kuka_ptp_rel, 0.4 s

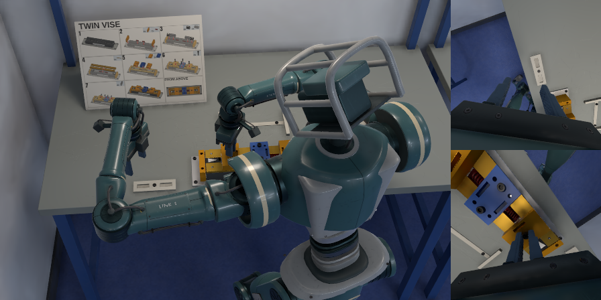R joints 84 -6 -86 87 -96 94 -129, 359 123 95, -1 0 -100, -67 74 1, 12. L joints 106 85 -93 113 -84 101 -111, 363 414 176, 0 0 -100, 66 -75 1, 61. Torso joints 398. Base. Camera -687 597 1409, 60 -26 -75, -41 -91 -1

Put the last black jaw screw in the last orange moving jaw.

R: PTP_REL {A1 -2.40, A2 -0.07, A3 2.02, A4 0.05, A5 -2.49, A6 1.98, A7 50.79}
R: GRIP(0.3)
L: PTP_REL {A1 -0.16, A2 0.06, A3 -0.14, A4 0.06, A5 -0.13, A6 -0.27, A7 -0.02}
SET_torso({t1 1.7})
